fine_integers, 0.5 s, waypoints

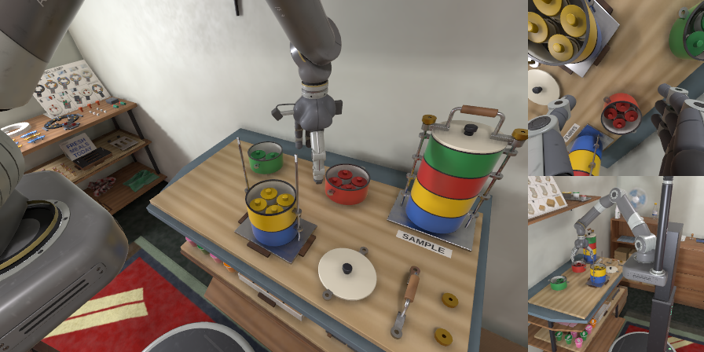R 625 -143 184, 0 0 -100, 80 60 0, 139, tips 0 -82 176, 30 79 178, 0 80 178, -30 79 178. Base. Camera 114 -411 582, 58 52 -62, 60 -79 -11
62466,-14255,18419,-14016,-28109,-72,13854,0,-8188,17576,3034,7888,17838,0,7996,17755,-3034,7897,17832,0,0,0

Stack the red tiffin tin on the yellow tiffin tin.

70949,-21433,11549,-13099,-28529,17,13880,0,-8216,17591,3034,7923,17829,0,7975,17758,-3034,7932,17824,-21,0,-5
